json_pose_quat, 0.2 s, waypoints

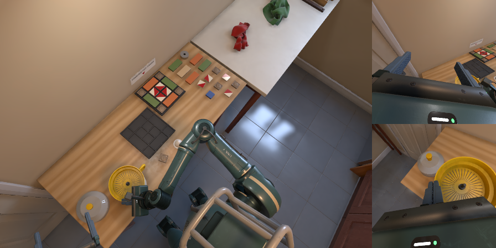R 361 189 176, 45 55 -70, 81 -58 6, 1. L 374 319 468, 96 -17 -24, -25 -89 -38, 110. Base. Camera 235 83 1144, 22 -31 -93, -65 -76 9
{"right": {"position": [0.361, 0.189, 0.176], "rotation": [0.150, -0.815, -0.431, -0.356], "gripper": 0.001}, "left": {"position": [0.374, 0.319, 0.468], "rotation": [0.072, -0.755, 0.225, -0.611], "gripper": 0.110}, "base": [0.000, 0.000, 0.000]}

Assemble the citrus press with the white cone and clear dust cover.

{"right": {"position": [0.361, 0.189, 0.171], "gripper": 0.000}}
